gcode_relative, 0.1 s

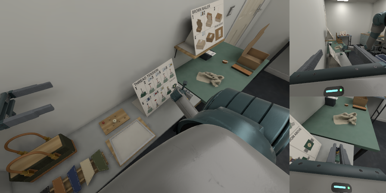R 362 -698 98, 12 -80 -58, -99 -15 0, 13. L 539 65 491, -15 -99 -7, -98 14 12, 128. Camera 112 -47 832, 47 -38 -80, -63 -78 0

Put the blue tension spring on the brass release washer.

T1 G91 G1 X0.0 Y-0.1 Z-1.5 A0.0 B0.0 C0.0 S0.0
